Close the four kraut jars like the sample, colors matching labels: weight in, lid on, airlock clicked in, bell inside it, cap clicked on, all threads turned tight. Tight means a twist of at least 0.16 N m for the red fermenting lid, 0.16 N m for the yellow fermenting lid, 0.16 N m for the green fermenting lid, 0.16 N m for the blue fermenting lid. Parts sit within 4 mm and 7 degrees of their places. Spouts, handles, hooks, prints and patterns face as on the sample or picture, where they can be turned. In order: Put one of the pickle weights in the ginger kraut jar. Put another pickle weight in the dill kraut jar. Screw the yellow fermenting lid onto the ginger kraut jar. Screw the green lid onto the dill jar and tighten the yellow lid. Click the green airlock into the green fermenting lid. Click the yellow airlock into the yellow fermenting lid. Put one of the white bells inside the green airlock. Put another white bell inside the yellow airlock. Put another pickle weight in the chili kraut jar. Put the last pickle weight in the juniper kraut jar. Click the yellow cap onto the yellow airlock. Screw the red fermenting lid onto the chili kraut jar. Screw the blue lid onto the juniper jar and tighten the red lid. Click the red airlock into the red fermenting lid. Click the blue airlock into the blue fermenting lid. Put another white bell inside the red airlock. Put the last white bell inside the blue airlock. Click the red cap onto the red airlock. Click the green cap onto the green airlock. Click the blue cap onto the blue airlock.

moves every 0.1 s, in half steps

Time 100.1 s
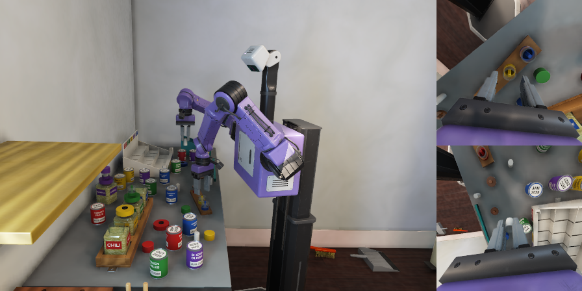C514 R459599644500600500400500492018e517577695 L486640570500600500433501426049e510527513

L500562497e468536513
L500550500e473532509
L500530500e484520506
hold
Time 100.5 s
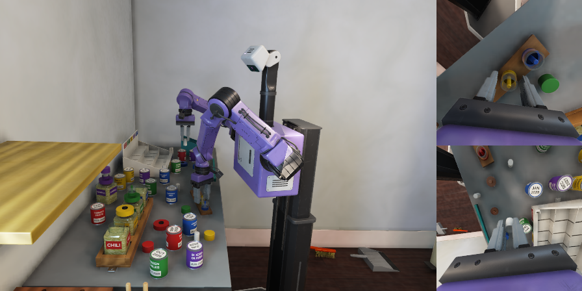C514 R459599644500600500400500492018e517577695 L486649570500600500433501426049e506533516

hold
L500500500500500500472
hold
hold
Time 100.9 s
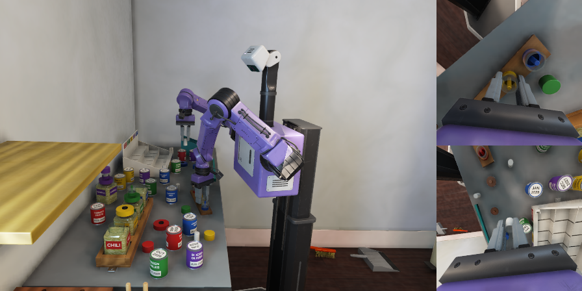C514 R459599644500600500400500492018e516577695 L486650570500600500433500426031e505533516

hold
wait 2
L501486499
L501470499
L499444496500498500500
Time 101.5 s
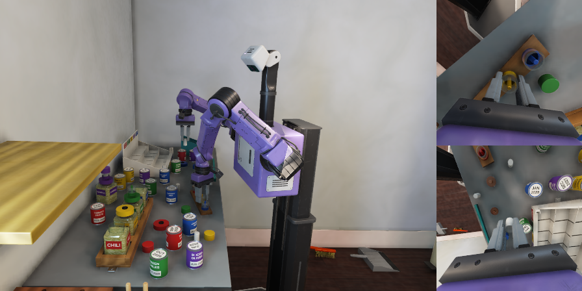C514 R459599644500600500400500492018e516577695 L486648570500600500433501426031e506532515

L495424491500496500500
L477404475500494500500
L461394455500492500500e530468423
L437402430500488500500e524478412
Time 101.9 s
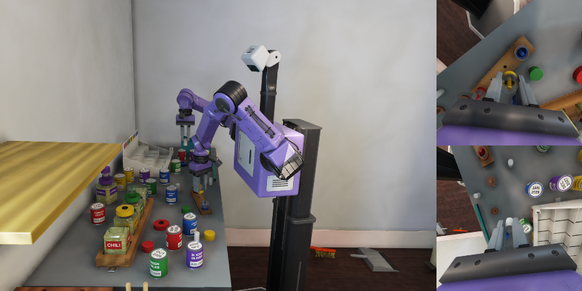C514 R459599645500600500400500492018e517577695 L483633566500600501435500424031e511526506

L423418411499486499500e517490413
L410442398499486499500e511502421
L405458392499486499500e505510429
L402470389499484501500e499516438
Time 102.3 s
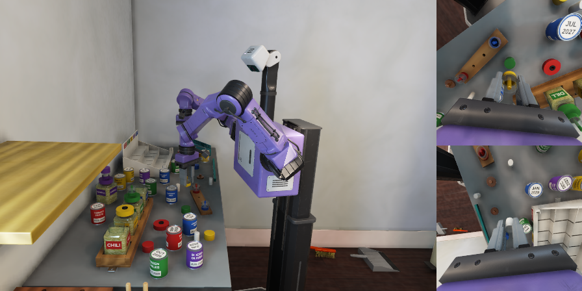C514 R459599644500600500400500492018e517577695 L469621551501600501441501419031e513525492

L401476387499484501500e495520445
L399480386499482501500e492524453
L398480384499484501500e489528459
L399480386499484501500e486532467
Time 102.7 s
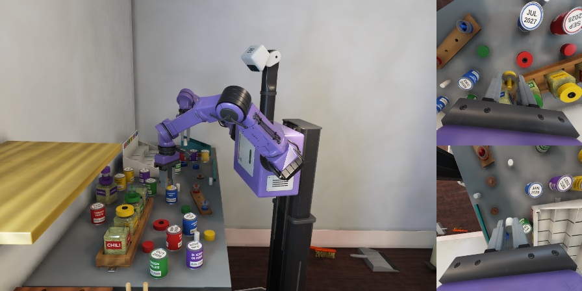C514 R459599644500600500400500492018e517577695 L452617532500600501450501414031e512529482

L399480386499484501500e481534474
L401480385499486501500e475538479
L402480386500486500500e471542486
L408486395499488501500e466544493
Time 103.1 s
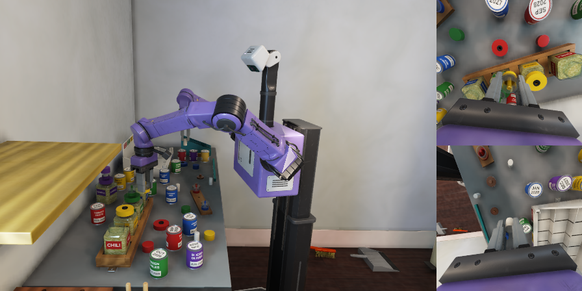C514 R459599644500600500400500492018e516577695 L435613512501600501457501410031e508536478

L418492409499490501500
L442506434499492501500
L462516459
L481516479
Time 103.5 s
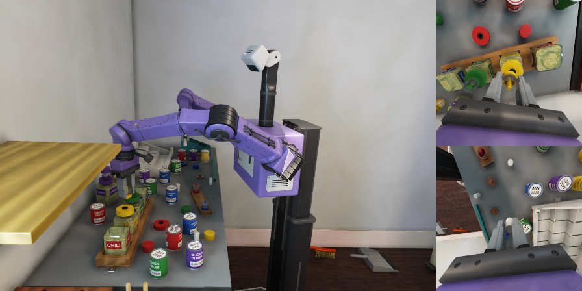C514 R459599644500600500400500492018e517577695 L424613500501600501462501408031e503542478

hold
hold
hold
L500514503
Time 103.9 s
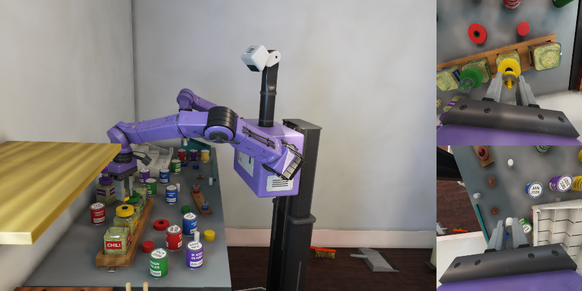C514 R459599644500600500400500492018e517577695 L423614499500600500462500407031e503543478

L500526503
L501536501
L500538500
L500536500
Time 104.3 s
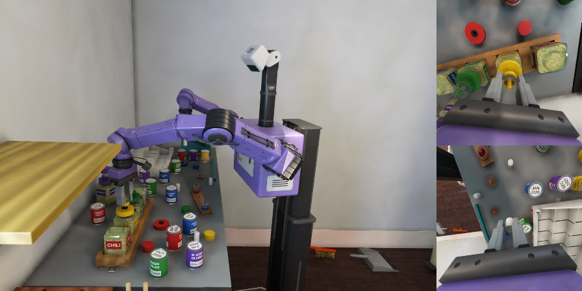C514 R459599644500600500400500492018e517577695 L423620499500600500462500407031e502545478

L500534500
L500530500
L500528500
L500530500
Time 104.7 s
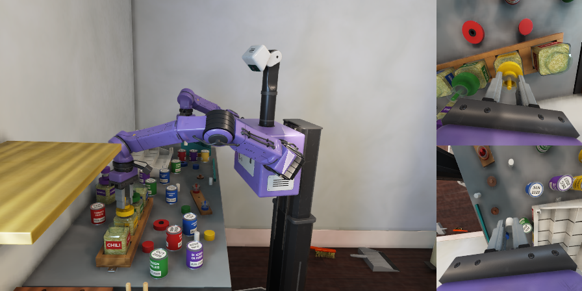C514 R460599645500600500400500492018e517577695 L423622499499600500462500407031e501546478

L500528500
L500512500
L500500500
L500496500
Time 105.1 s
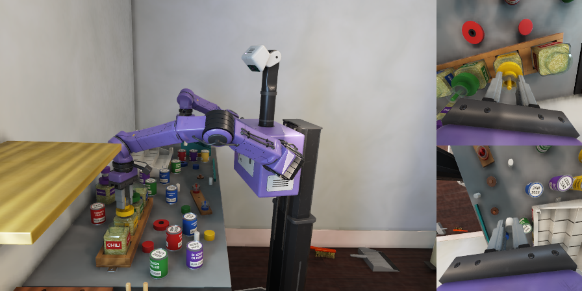C514 R459599644500600500400500492018e517577695 L423623499500600500462500407031e501546478

hold
hold
hold
L500498500500500500510
L500500500500500500511
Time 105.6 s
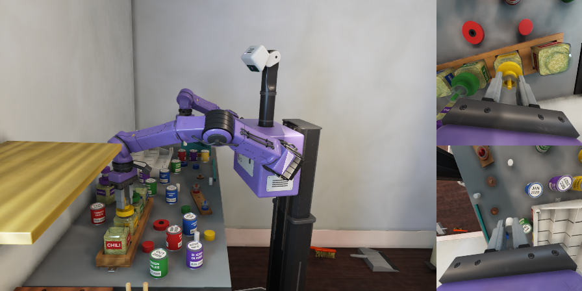C514 R459599644500600500400500492018e516577695 L423622499500600500462500407042e501546478

hold
R500500497
R495500483500498500500 L500490500
R489500461500496500500 L501478501
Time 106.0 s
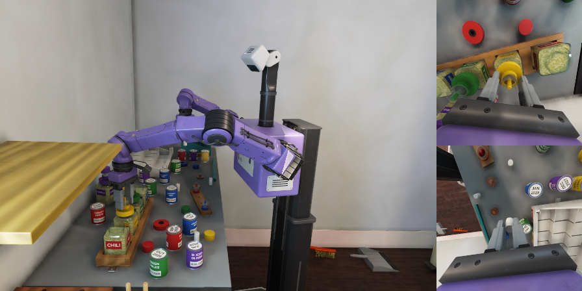C514 R459599644500600500400500492018e516577695 L423622499500600500462500407042e501546478

R479502430500494500500 L501464501e506492497
R471502401500492500500 L501458499
R461502375500488500500 L502448496
R457502360500486500500 L503442494
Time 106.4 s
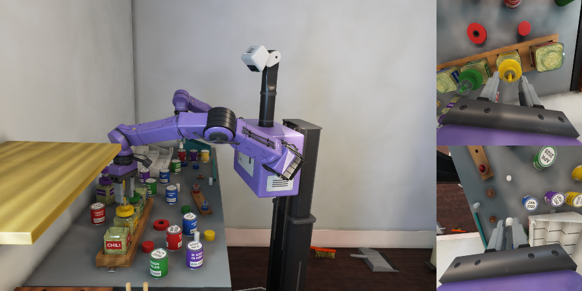C514 R454599629501600501401501487018e501575691 L423615499500600500462500407042e503544478

R455504351499484501500 L515446484500496500500
R456504347499484501500 L529458470500494500500
R455504345499484501500e381494392 L546472452500490500500
R455502343499482501500e390496378 L557484441501488499500
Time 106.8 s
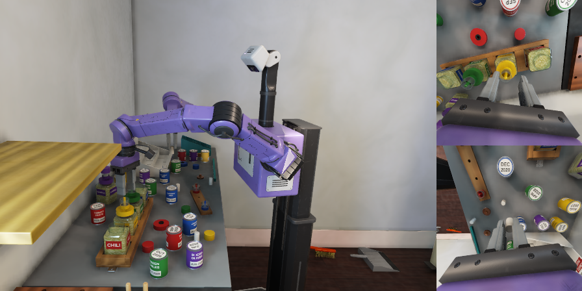C514 R446600604501600501402501478018e479573675 L427607495499600500465500406042e508539475

R455504343499482501500 L565492432500488497500
R453504344499482501500 L566498430500488497500
R453504347499482501500 L566500430499486499500e564484443
R453504347497482503500 L566500433500486500500
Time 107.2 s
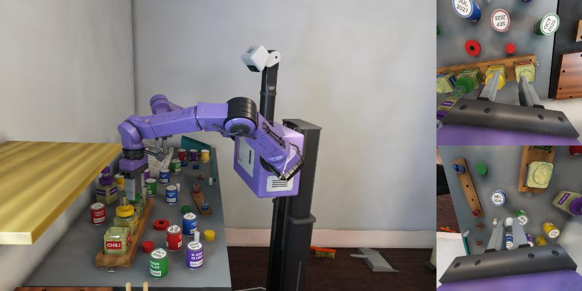C514 R438600578501600501405502468018e464571653 L438607483500600500472500404042e518535466

R453502347497482503500 L559500440500488500500
R453504347497482503500 L550500448500492500500
R453504347499482501500e487490342 L538500462499494499500
R453504350499484501500 L526500473
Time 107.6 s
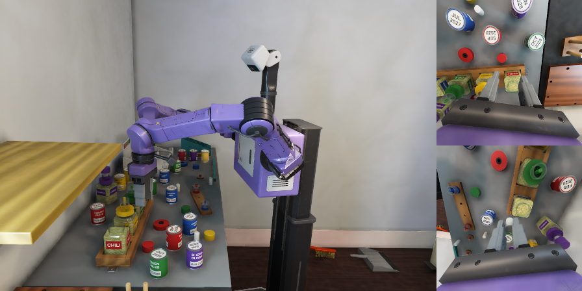C514 R431601552501600501409501458018e458568627 L447607473499600500478500402042e528533458

R456504358499486501500 L515500486
R459502374497488503500 L507500493
R470502403497492503500
R477502431
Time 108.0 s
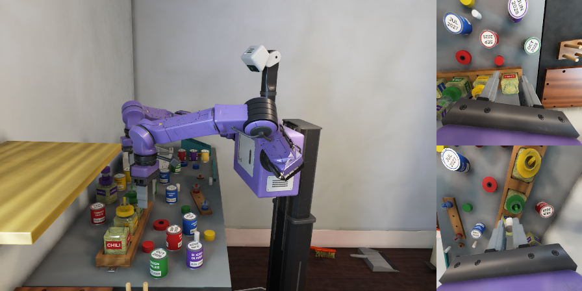C514 R424602529501600501413501451018e462566601 L448607471500600500479500402042e529533457

R486500464
R492498486499498501500
hold
hold
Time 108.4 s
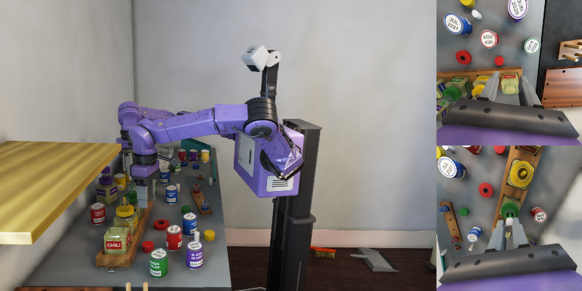C514 R422602525500600500413500450018e465565595 L448607472500600500479500402042e529533457

R500500500
hold
R499508499
R499522499
R499534499
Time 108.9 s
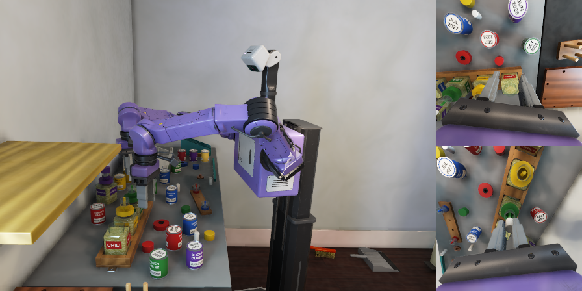C514 R422603525500600500413500450018e465566594 L448607472500600500479500402042e529533457

R499542501
R500544500
R500542500
R500538500
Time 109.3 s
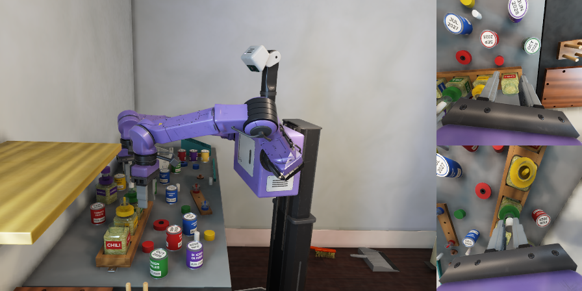C514 R422610524500600500413500450018e464570596 L448607472500600500479500402042e529533457

R500536500
R501528501500500500510
R501516501500500500509
hold
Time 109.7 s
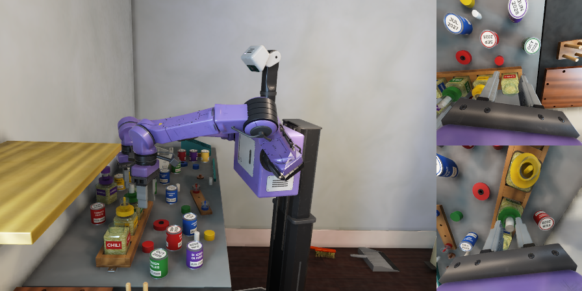C514 R422615525500600500413500450027e463573597 L448607472500600500479500402042e529533457

R500500500
hold
hold
R500486500
R500470500
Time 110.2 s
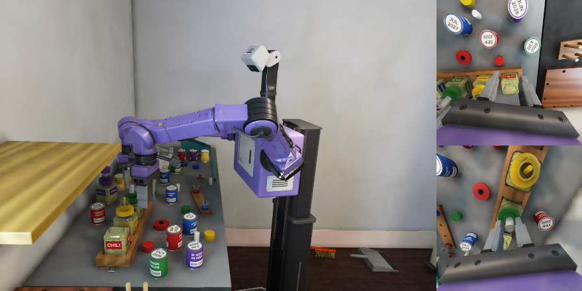C514 R422614525500600500413500450027e463573597 L448607472500600500479500402042e529533457

R500456500
R500454500
R501468501
hold
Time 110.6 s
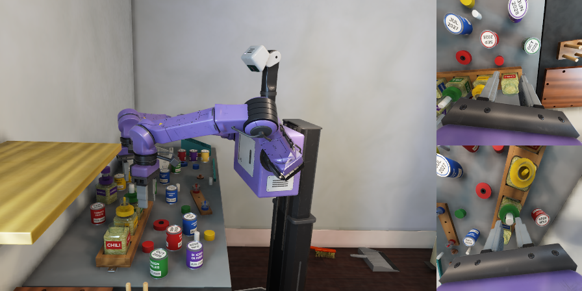C514 R422608524500600500413500450027e464568595 L449607472500600500479500402042e529533457

hold
R500498500
hold
hold
B499500497
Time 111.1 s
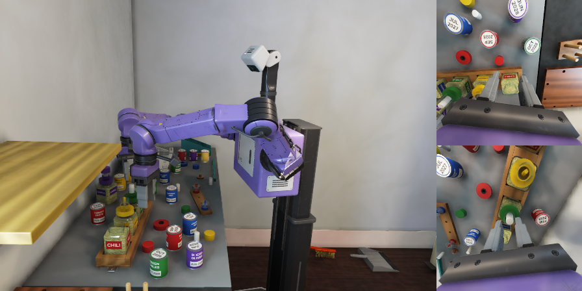C514 R422607524500600500413500450027e464568595 L448607472500600500479500402042e529533457

B496500487
B493500473
R500498506 L501498504 B489500458
L500498506500500500500 B485501447
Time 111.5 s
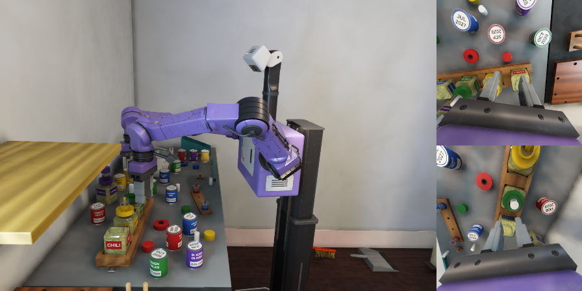C514 R422607538500600500409500458027e469568603 L443607483500600500470500405042e524533461

L500498506 B482501437
R501498504 B481501431
L500498503 B480501427
B480501426
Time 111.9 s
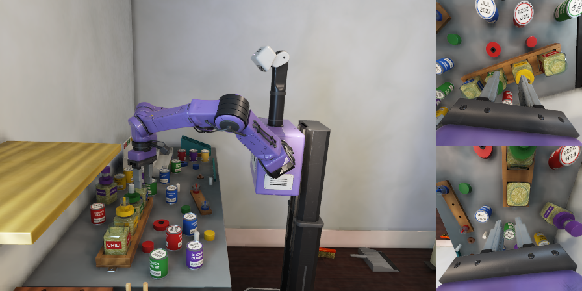C514 R427607570500600500402500478027e486568622 L436607511500600500451500413042e511533472

R501500501 B480501427
B481501432
L501500499 B483501439
R500500497 B486501449
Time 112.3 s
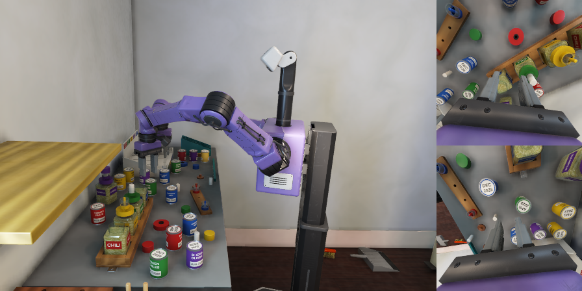C514 R438607598500600500400500498027e506568639 L436606539500600500434500425042e500533486

B489501462
L499502496 B493500476
R499500496 B497500490
R497500494 L500502494
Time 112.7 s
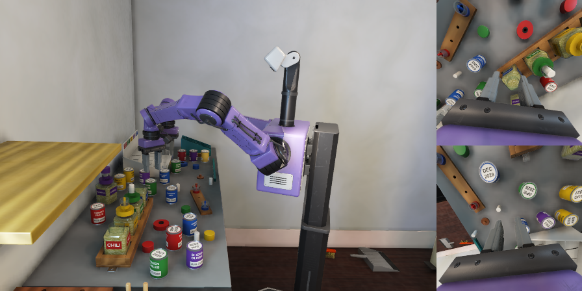C514 R442607606500600500400500504027e516568643 L437606547500600500430500429042e497533492

L499500496
hold
hold
hold
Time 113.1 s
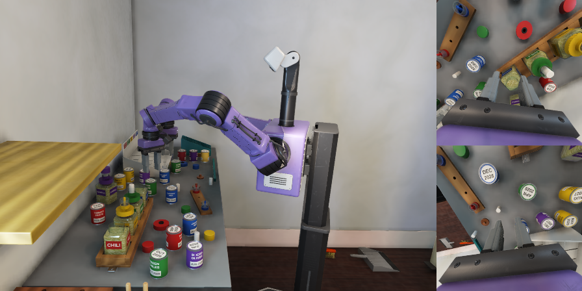C514 R442607605500600500400500504027e515568643 L436607546500600500430500429042e497533491

hold
hold
R505500517
R513500537
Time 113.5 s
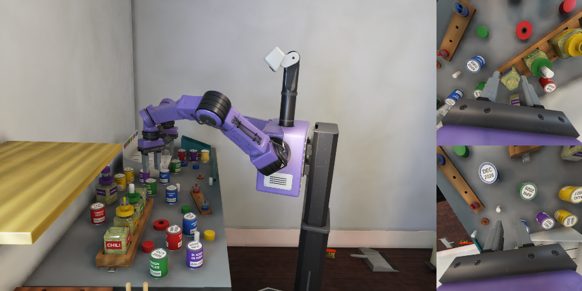C514 R442607606500600500400500504027e516568643 L436607546500600500430500429042e497533491

R524500570
R535500596 L503500506500500500494
R540500616 L509504516500502500500
R543500626 L520510530500504500500
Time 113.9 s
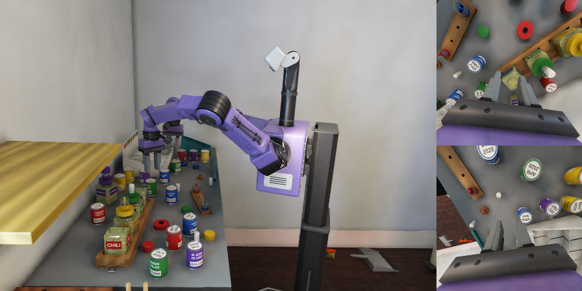C514 R448607622500600500400500504027e520569659 L437607547500600500430500429036e497533492

R546500629 L538520555500508500500
R548500631 L554528578500512500500
R546500632e562506587 L567536602500516500500e490492551
R546500632e564506580 L576542617500518500500e486494562
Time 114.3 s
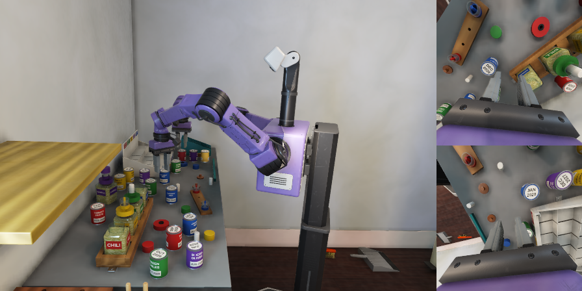C514 R456607644500600500400500504027e530569676 L446612561500600500425500434036e497532497

R546500632e565506573 L580546622500520500500e483498573
R545500630 L582546623500522500500e484500580
R546500629 L583546625501524499500
R545498628 L583546625501524499500
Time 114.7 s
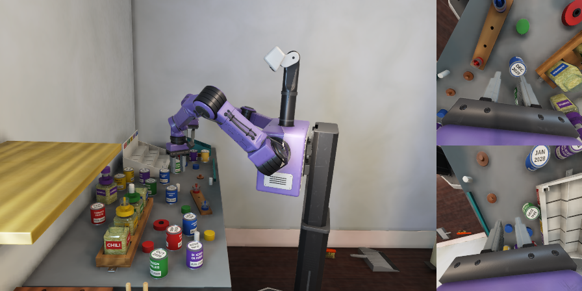C514 R463607667500600500400500504027e541570688 L460620582500600499417500445036e494531511

R544498623 L583546625503526500500
R540498616 L583546625503526500500e496520602
R532500593 L583546625503526500500e499528605
R523500566 L582546626501524499500e505536608
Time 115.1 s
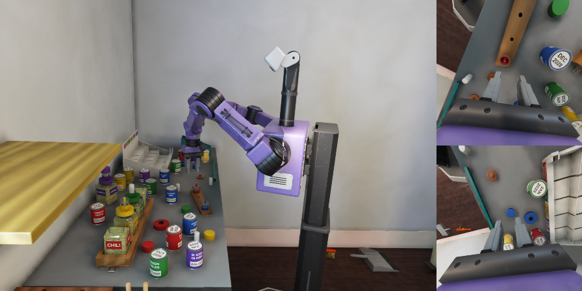C514 R470607685500600499400500504027e551569694 L474628603500600500409500458036e493534529

R513500537 L582546626500522500500e511540612
L580544625500520500500e519544611
L576542615503518500500e523546601
L568536603503516500500e525546589
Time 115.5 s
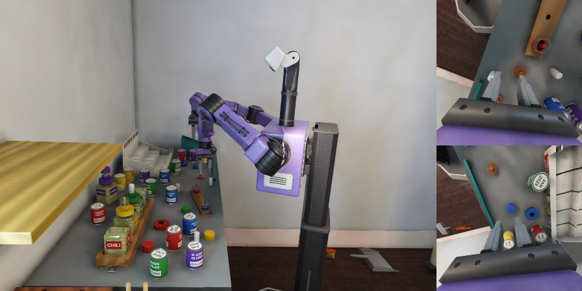C514 R471607689500600500400500504027e553569696 L488636624500600499405500469036e496541548

L552528580503512500500
L536520557
L519510532
hold
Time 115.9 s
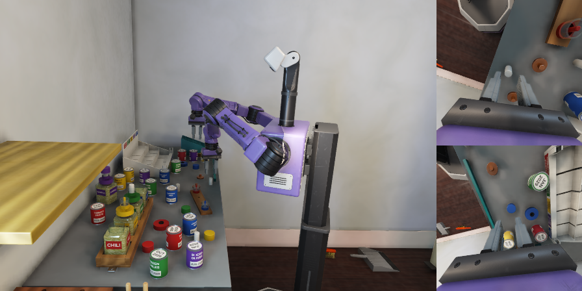C514 R471607689500600500400500504027e553569695 L494639633500600500404500473036e500547557

hold
L500500500500502500500
hold
hold
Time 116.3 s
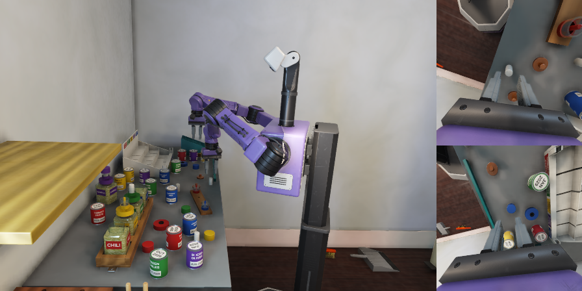C514 R471607689500600500400500504027e553569695 L494639633500600500404500473036e500547558

hold
L500510500
L501520499
L501532499
L501538499e489524502
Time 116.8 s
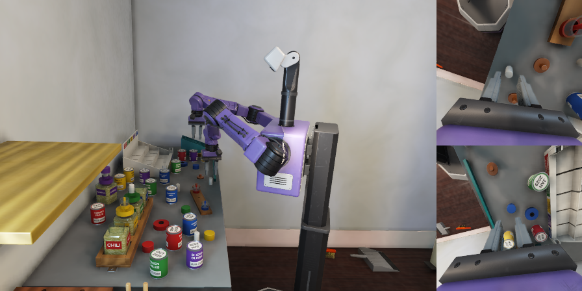C514 R471607689500600500400500504027e553569695 L494642633500600500404500474036e500548559

L501536499e484528501
L499530499e485526498
L499518499e490516498
hold
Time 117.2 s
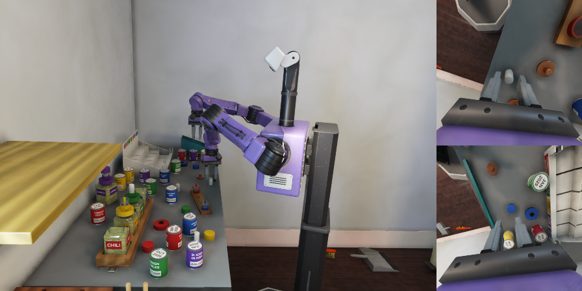C514 R471607689500600500400500504027e553569696 L494647633500600500404500473036e497553559

hold
L500500500501500501478
hold
hold
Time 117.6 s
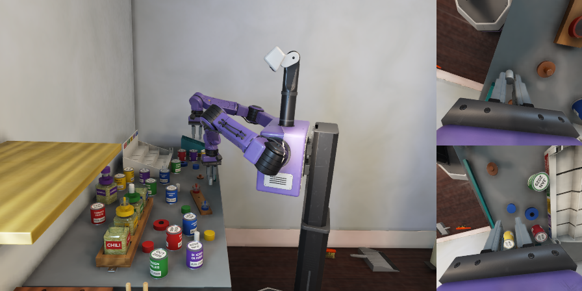C514 R471607689500600500400500504027e553569696 L494647633500600500404500473018e497553559

hold
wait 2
L500484500
L499466496500498500500
L492438483500494500500
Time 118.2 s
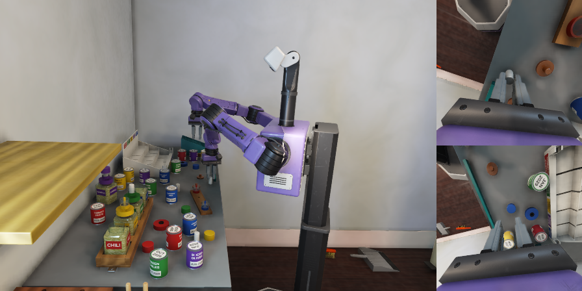C514 R471607689500600500400500504027e553569696 L494645633500600500404500473018e497551558

L482418463499492499500
L463410431499488499500e485438422
L450414402499486499500e478438397
L437428379499484499500e478442379
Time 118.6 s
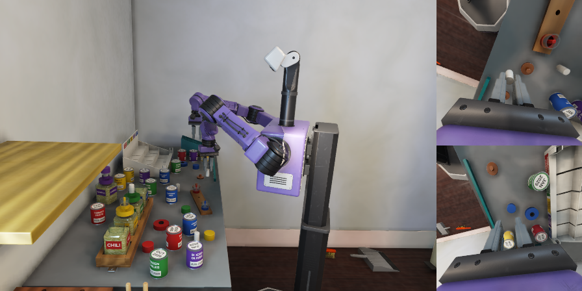C514 R471607689500600500400500504027e553569696 L489631623500600500406500467018e495541547

L431442367499482499500e483450373
L429456359499480499500e488460372
L427462357499478499500e495470371
L427466357499478499500e499478373
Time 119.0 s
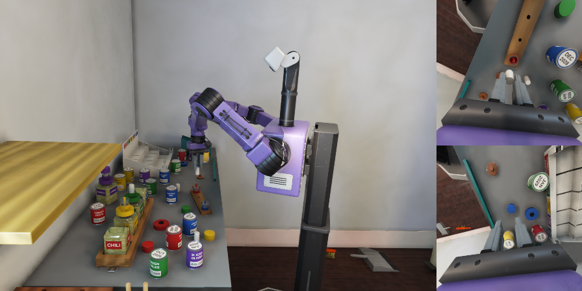C514 R471607689500600500400500504027e553569695 L477622601500600501410500457018e493534525

L427466357497478500500e507486376
L426468356497478500500e513492379
L426468356497478500500e518498385
L426468356499476499500e523504389
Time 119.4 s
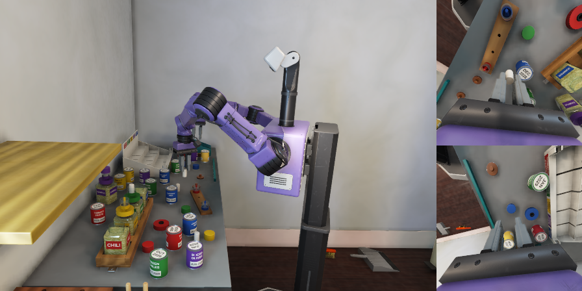C514 R471607689500600500400500504027e553569695 L464616577500600501416500446018e495532504

L425468357499476499500e526510396
L425468357499476501500e528514403
L425468357499478501500e529518413
L426468356497478500500e527520423
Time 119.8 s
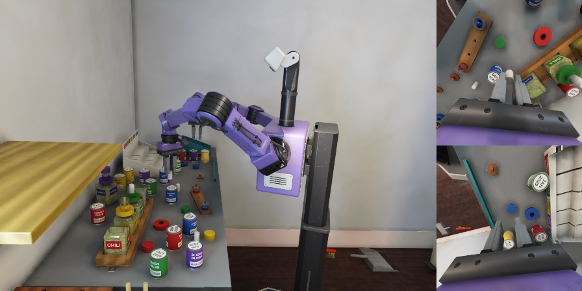C514 R471607689500600500400500504027e553569696 L451611553500600501424501435018e499534486

L426468356497478500500e525524433
L425468354497478500500e522524441
L425468354497478500500e517524451
L425468354499480499500
